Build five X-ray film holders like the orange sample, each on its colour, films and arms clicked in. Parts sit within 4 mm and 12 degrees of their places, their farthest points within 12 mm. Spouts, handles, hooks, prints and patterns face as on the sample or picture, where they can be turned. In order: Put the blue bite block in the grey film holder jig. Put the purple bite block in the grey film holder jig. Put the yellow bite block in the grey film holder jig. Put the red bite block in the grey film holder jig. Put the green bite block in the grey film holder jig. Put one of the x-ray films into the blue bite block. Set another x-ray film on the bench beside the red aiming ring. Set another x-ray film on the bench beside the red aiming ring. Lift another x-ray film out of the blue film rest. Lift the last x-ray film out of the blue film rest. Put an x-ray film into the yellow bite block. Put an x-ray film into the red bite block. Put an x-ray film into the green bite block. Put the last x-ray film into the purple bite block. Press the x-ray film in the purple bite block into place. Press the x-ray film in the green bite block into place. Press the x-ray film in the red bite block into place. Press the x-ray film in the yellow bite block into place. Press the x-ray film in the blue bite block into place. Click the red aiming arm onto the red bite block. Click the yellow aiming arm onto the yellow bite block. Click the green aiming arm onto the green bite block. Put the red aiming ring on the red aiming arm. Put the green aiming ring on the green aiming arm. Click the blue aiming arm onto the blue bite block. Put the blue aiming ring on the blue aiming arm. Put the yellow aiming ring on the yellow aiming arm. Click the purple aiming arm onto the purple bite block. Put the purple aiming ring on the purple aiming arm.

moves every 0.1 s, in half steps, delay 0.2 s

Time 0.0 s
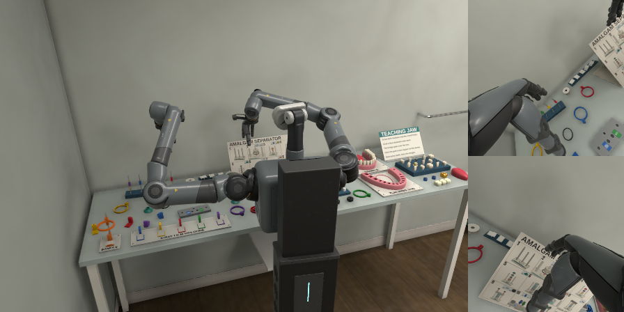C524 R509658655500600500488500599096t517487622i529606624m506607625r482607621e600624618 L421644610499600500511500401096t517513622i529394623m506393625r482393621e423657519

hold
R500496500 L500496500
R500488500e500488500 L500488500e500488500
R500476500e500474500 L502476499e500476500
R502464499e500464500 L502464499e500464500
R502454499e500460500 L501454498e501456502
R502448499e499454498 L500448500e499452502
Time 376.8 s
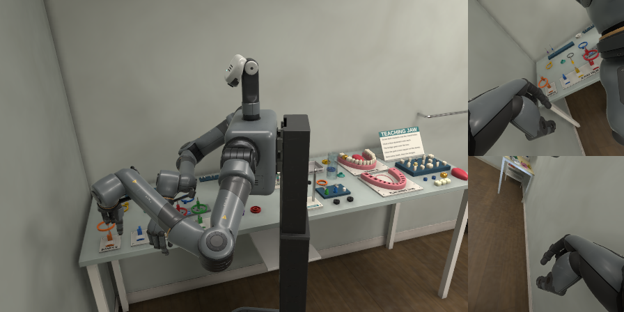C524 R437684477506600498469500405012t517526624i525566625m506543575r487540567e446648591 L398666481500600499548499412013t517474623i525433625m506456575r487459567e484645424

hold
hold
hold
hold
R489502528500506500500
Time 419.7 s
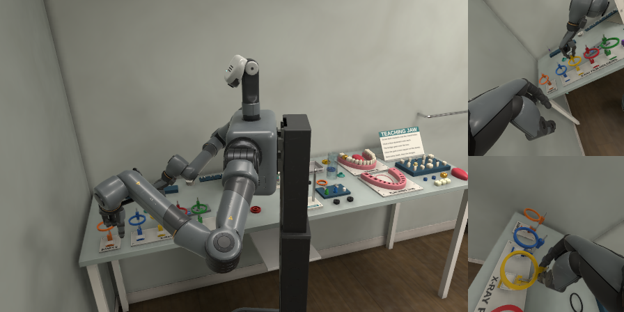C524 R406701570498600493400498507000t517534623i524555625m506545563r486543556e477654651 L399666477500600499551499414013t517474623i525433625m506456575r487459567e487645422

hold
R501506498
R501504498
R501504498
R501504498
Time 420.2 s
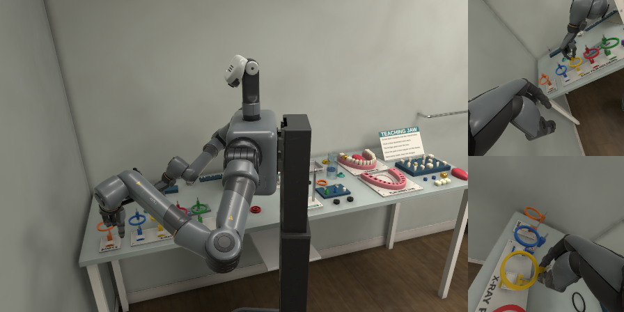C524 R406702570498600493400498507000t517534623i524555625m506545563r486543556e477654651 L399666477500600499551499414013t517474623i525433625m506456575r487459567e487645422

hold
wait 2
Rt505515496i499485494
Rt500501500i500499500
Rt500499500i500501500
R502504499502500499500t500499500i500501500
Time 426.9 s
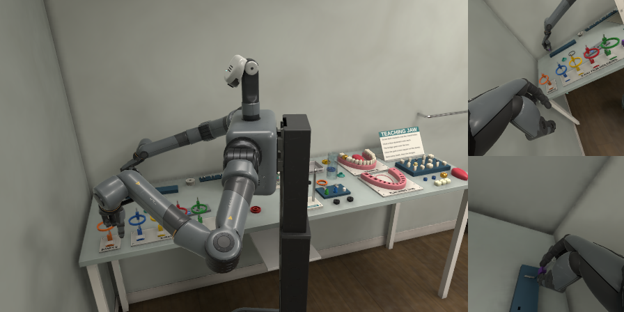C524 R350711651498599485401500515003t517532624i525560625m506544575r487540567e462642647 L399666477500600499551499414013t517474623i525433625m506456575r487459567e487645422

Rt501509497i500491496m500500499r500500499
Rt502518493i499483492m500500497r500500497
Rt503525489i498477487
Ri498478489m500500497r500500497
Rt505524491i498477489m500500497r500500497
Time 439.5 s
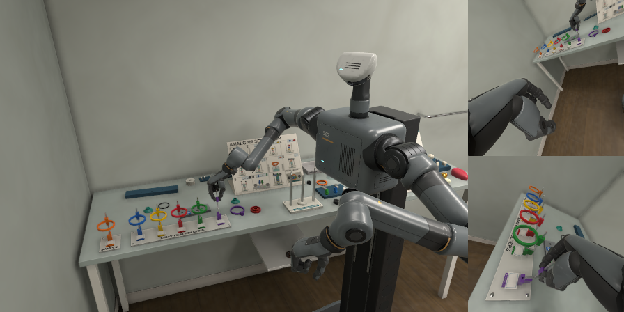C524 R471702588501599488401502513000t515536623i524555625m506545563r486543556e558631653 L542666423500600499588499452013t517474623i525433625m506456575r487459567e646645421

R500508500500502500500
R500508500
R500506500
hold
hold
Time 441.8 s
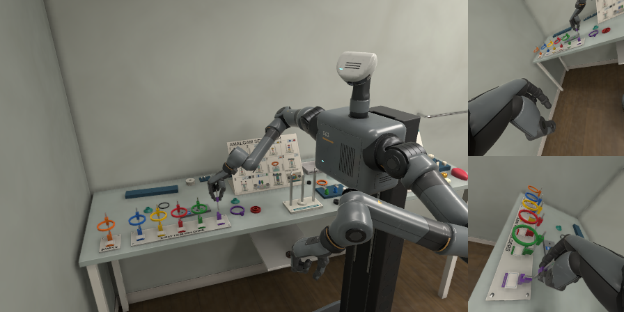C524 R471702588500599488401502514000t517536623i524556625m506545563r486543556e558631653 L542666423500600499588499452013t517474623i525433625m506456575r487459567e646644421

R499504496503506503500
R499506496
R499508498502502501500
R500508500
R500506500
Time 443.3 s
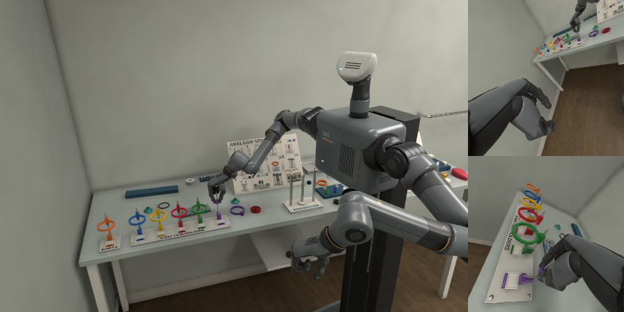C524 R471705587498599490402500518000t517536623i524556625m506545563r486543556e557635652 L542666423500600499588499452013t517474623i525433625m506456575r487459567e646644421

R501512496
R502516493
R502518493
R502522493
R502522493
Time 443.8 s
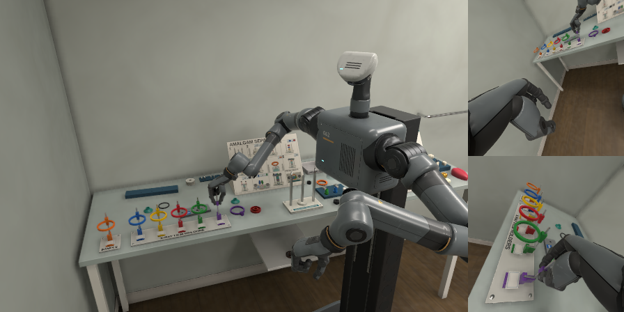C524 R471707587498599490402499518000t517536623i524556625m506545563r486543556e557637651 L542666423500600499588499452013t517474623i525433625m506456575r487459567e646644421

R503518495
R504514499
R502508501
R499504504
R499504504
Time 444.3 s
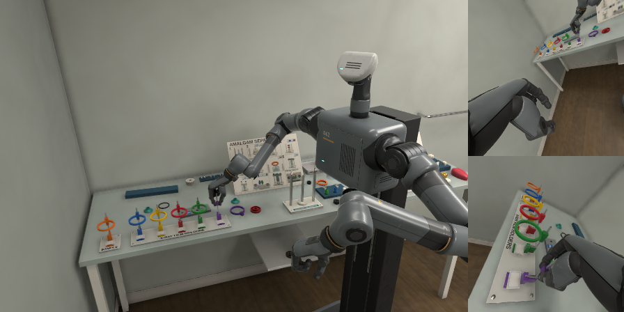C524 R471708587497599490402499518000t516536623i524556625m506545563r486543556e557638651 L542666423500600499588499452013t517474623i525433625m506456575r487459567e646645421

hold
R502504501 L498500501
hold
hold
hold
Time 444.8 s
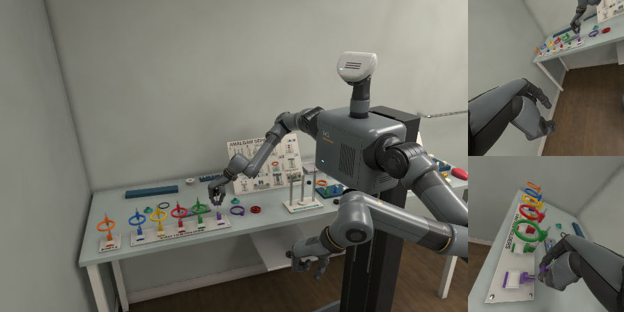C524 R471708587498599490402500517000t517536623i524556625m506545563r486543556e558637651 L542666423500600499588499452013t517474623i525433625m506456575r487459567e646645421

Rt504513496i499488495
Rt500501500i500499500
Rt500499500i500501500
Rt500498500i500501500
Rt501498500i500502500
Rt501498500i500502500
Rt501493500i501508500m500499504r500499504
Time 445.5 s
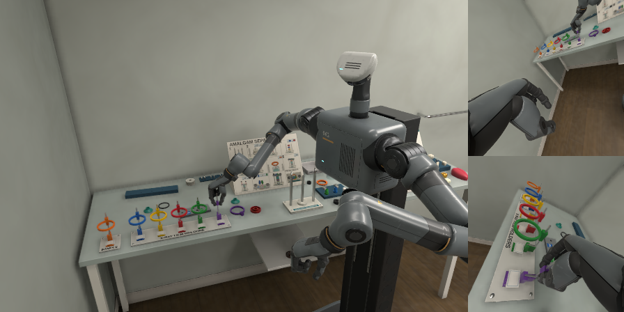C524 R471708587498599490402500518002t516533624i524558625m506545563r486543556e558637651 L542666423500600499588499452013t517474623i525433625m506456575r487459567e646645421

Rt500494500m500500506r500497506
Rm500500506r500498507
R499500498t500499500i500502500m500500506r500499506 L502500499
Rm500500505r500500505
Rm500499505
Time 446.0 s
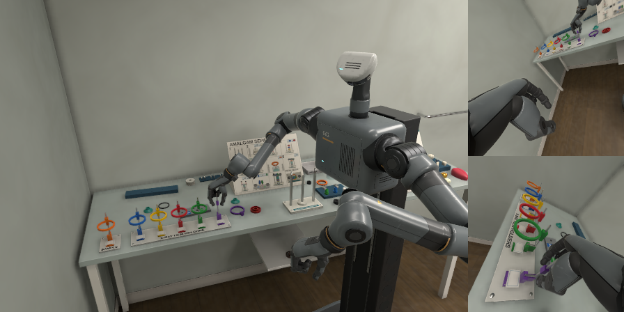C524 R471708587498599490402500518012t517527624i525566625m506545569r487540562e558637651 L542666423500600499588499452013t517474623i525433625m506456575r487459567e646644421

hold
hold
Re504508499
Re517532493
Re530554488
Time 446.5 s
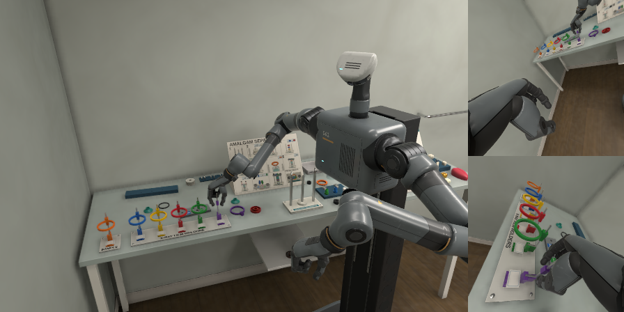C524 R471708587498599490402500518011t517527624i525566625m506543575r487540566e558637651 L542666423500600499588499452013t517474623i525433625m506456575r487459567e646645421

Re534562480
Re533562476
Re532560473
Re528554472
L498500501
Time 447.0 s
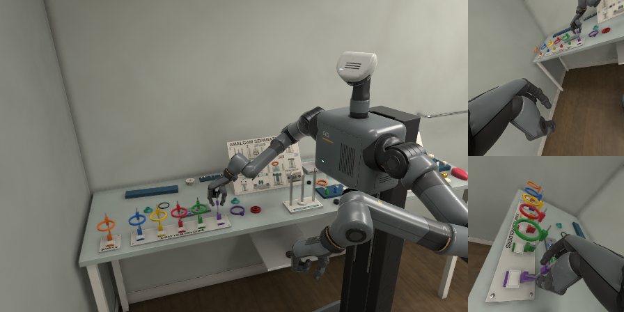C524 R471708587498599490402500518011t517527624i525566625m506543575r487540566e565650647 L542666423500600499588499452013t517474623i525433625m506456575r487459567e646645421

hold
hold
R501494502
R501464502
R502434499
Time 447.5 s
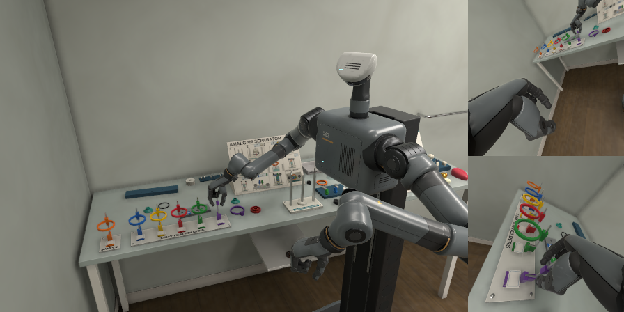C524 R471708587498599490402500518011t517527624i525566625m506543575r487540566e568657644 L542666423500600499588499452013t517474623i525433625m506456575r487459567e645645421

R502434499500496500500
R502448499500492500500 L502500499
R504452501500482500500
R507450502500470500500
R511458503500456500500
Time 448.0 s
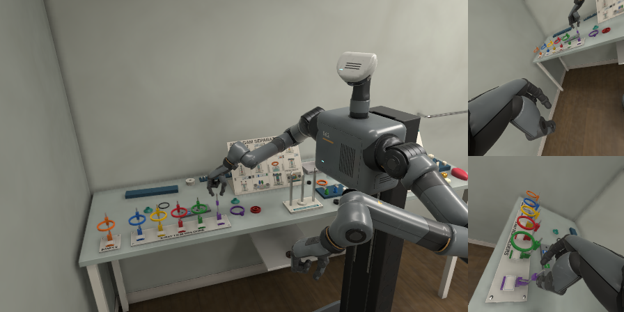C524 R472694587498599490401500513011t517527624i525566625m506543575r487540566e567653647 L542666423500600499588499452013t517474623i525433625m506456575r487459567e646645421

R515466502502446499500
R515476502502440501500
R515484500501438502500
R515492502500438500500
R515496502500438500500
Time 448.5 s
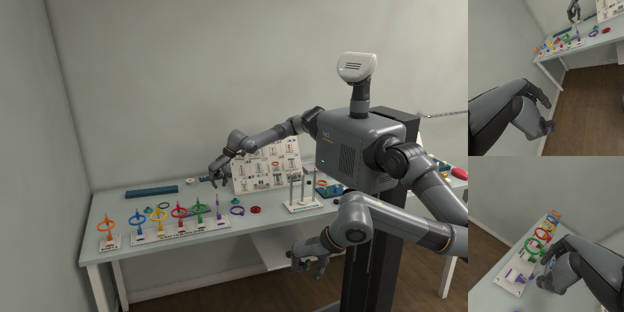C524 R475684588502600492406499467011t517527624i525566625m506543575r487540566e571641653 L542666423500600499588499452013t517474623i525433625m506456575r487459567e646645421

R515500502501438502500
R517500502501438502500
R519500501500438500500
R517500502500438500500
R517500502501436502500
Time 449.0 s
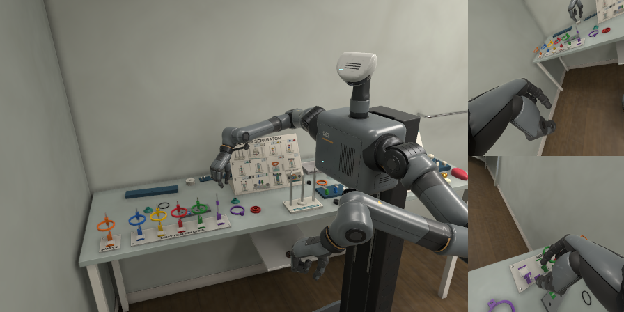C524 R480684589504600495440499420011t517527624i525566625m506543575r487540566e569633655 L542666423500600499588499452013t517474623i525433625m506456575r487459567e646645421

R517500502499436502500
R517500502498438501500
R517500502500438500500
R517500502501438502500
R515500502499438502500
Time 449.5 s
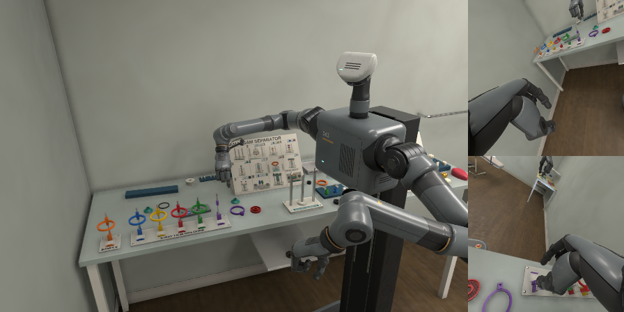C524 R485684589505600497495498400011t517527624i525566625m506543575r487540566e561634653 L542666423500600499588499452013t517474623i525433625m506456575r487459567e646645421

R518500504498438501500
R518502504500438500500e459490486
R517508502501438502500e461490486
R517516502501438502500
R517530502498438501500 L500500500
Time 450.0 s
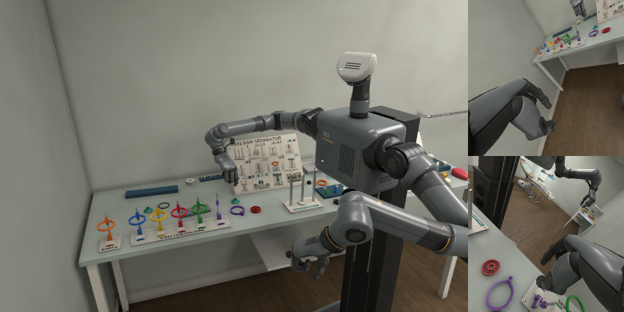C524 R489684590504600500551498414011t517527624i525566625m506543575r487540566e550633650 L542666423500600499588499452013t517474623i525433625m506456575r487459567e646645421

R517542502498440501500
R517554502498440501500e470508481
R517560502498438501500e468498482
R515562502498438501500e466494480
R517560502498438501500e468492482
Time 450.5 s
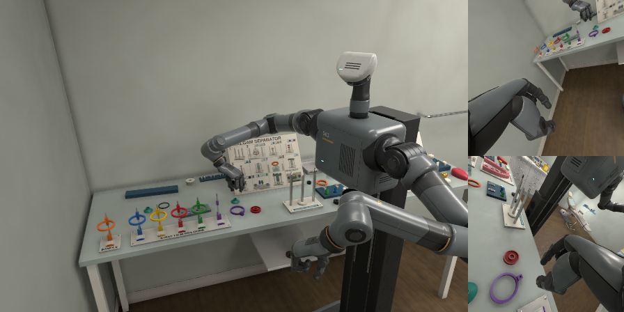C524 R494695590503600500590497457011t517527624i525566625m506543575r487540566e541635645 L542666423500600499588499452013t517474623i525433625m506456575r487459567e646645421

R517558502499440502500e474502482
R517556502499446502500e483512484
R513542503500460500500e488512487
R509528502500472500500e487498491
R504518501501482502500
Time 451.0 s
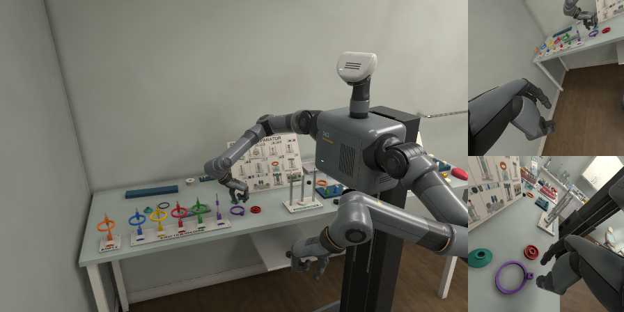C524 R498711591502600500599498510011t517527624i525566625m506543575r487540566e534636640 L542666423500600499588499452013t517474623i525433625m506456575r487459567e646645421

R502510499500488500500
R504506499500494500500
R502504499498496501500
hold
R500500500500500500500
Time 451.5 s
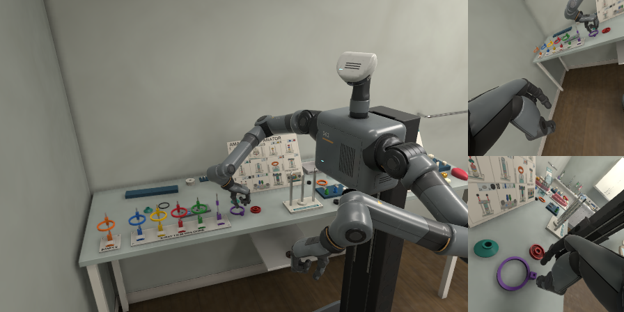C524 R499715591502600501597498524011t517527624i525566625m506543575r487540566e532636638 L542666423500600499588499452013t517474623i525433625m506456575r487459567e646645421

hold
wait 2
R500514500
R500530500502500501500
R502540499
R502540501
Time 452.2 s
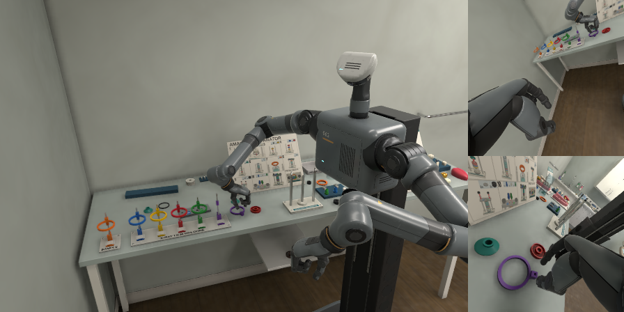C524 R499717591502600501597498524011t517527624i525566625m506543575r487540566e532637638 L542666423500600499588499452013t517474623i525433625m506456575r487459567e646645421

R502532501
R500520500
R500510500
hold
hold
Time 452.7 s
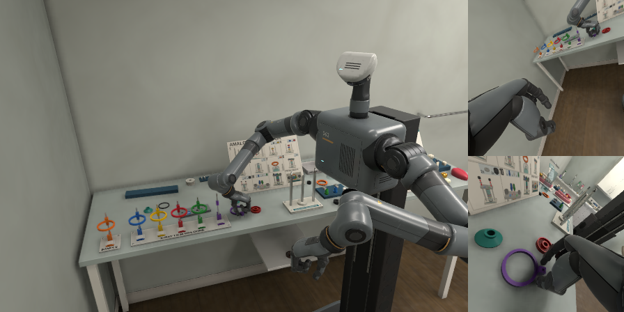C524 R499726591502600501597498524011t517527624i525566625m506543575r487540566e532642636 L542666423500600499588499452013t517474623i525433625m506456575r487459567e646645421

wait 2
Rt500505500i500495500
hold
Rt500505500i500494500
Rt500505500i500494500
Rt500505500i500494500
Rt500505500i500494500
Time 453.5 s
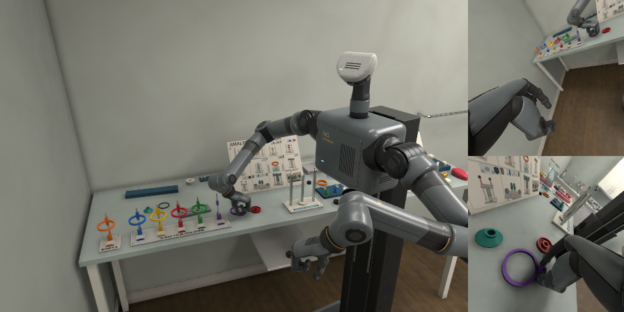C524 R499726591501600501597498524004t517531624i525561625m506543575r487540566e532642636 L542666423500600499588499452013t517474623i525433625m506456575r487459567e646645421

Rt501510497i499490496m500500499r500500499
Rt502520492i498480490m500500497r500500497
Rt504528487i498473484
Ri498474486m500500497r500500497
Rt508527488i498473486m500500497r500500497
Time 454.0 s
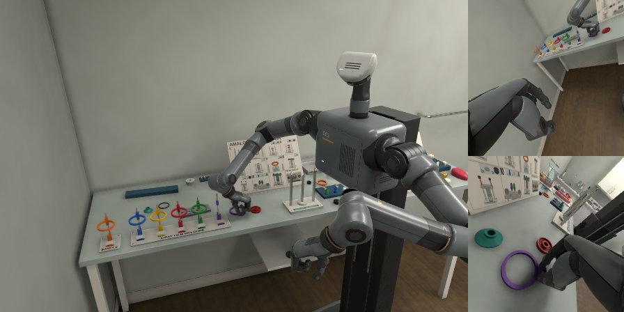C524 R499726591502600501597498524000t516535624i524557625m506543574r487540565e532642636 L542666423500600499588499452013t517474623i525433625m506456575r487459567e646645421

Rm500500497
Rm500500497r500500497
hold
Rt511526489m500500497r500500497
R500492500
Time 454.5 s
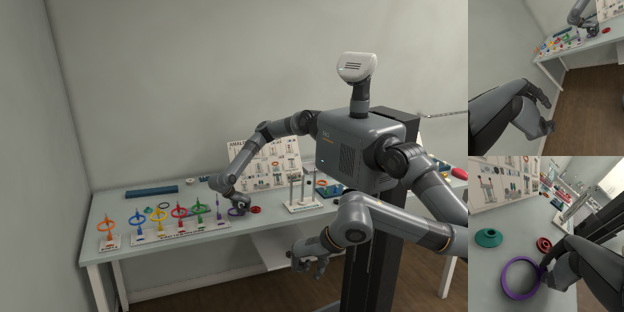C524 R499726591502600501597498524000t512537622i524556625m506544568r487540560e532642636 L542666423500600499588499452013t517474623i525433625m506456575r487459567e646645421

R500480500
R500466500t511526489m500500497r500501499
R499456498
R500458500
R502468499t511526489m500501499r500501499
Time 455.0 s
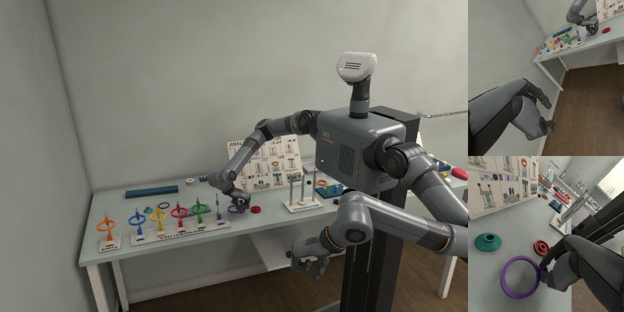C524 R499720591501600501597498524000t513537622i524556625m506544565r487541558e532640637 L542666423500600499588499452013t517474623i525433625m506456575r487459567e646645421

R502478501
R501484502
R498490501500502500500
R499494498
hold
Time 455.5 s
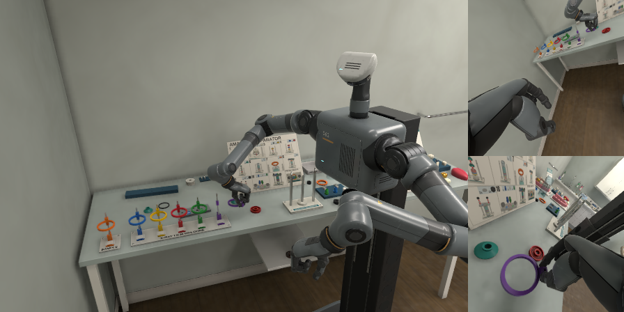C524 R499713591501600501597498524000t514536623i524557625m506544563r487542557e533635639 L542666423500600499588499452013t517474623i525433625m506456575r487459567e646645421

Rt511527489i498472485r500501500
R500500500
hold
hold
hold
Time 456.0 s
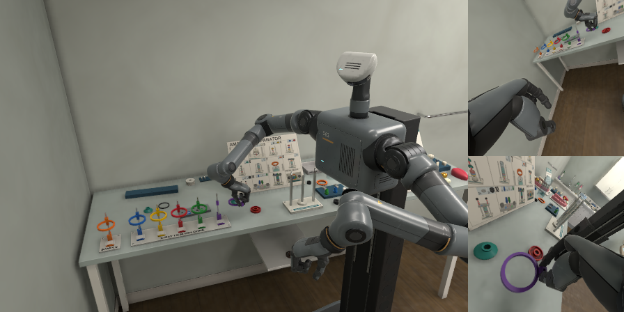C524 R499713591501600501597498524000t516535623i524557625m506545563r486543557e532635639 L542666423500600499588499452013t517474623i525433625m506456575r487459567e646645421

B496500494
B485500480
B472501462
R508498508 L508494508 B463502448
L509492510 B461502447
